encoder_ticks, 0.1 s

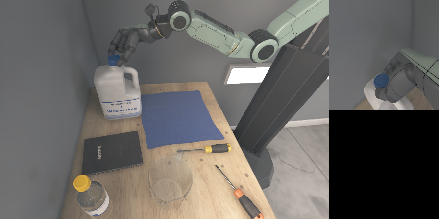R joints 46 36 78 -11 -58 73, 645 -588 269, 72 -14 -68, -20 -98 0, 26, tips 20 24 149, 21 84 150, 8 54 76, -14 51 67. Torso joints 801. Camera 999 -117 594, -58 -39 -72, -60 80 5
2575,2457,2932,1926,1391,2877,26,20,24,149,21,84,150,8,54,76,-14,51,67,801

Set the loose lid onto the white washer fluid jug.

2518,2472,2901,1730,1340,3092,10,21,46,144,24,62,144,8,54,76,-14,51,67,800
